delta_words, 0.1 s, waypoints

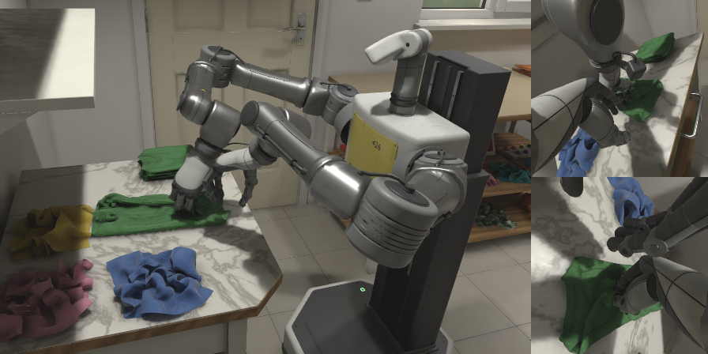R -158 625 980, -21 88 43, -47 30 -83, 0, tips 18 46 132, 25 61 135, 7 60 134, -12 56 131. L -51 558 905, -8 100 3, 94 9 -34, 43, tips 14 -22 134, 25 -80 135, 7 -80 135, -11 -81 132. Base. Camera 1457, 2 49 87, 100 -5 0

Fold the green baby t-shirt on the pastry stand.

R up 1 tipaway 0 open 1t499495500i500502499m500505500r500509500 L away 1 open 1t500500500i500500500m500500500r500502500 B500500500
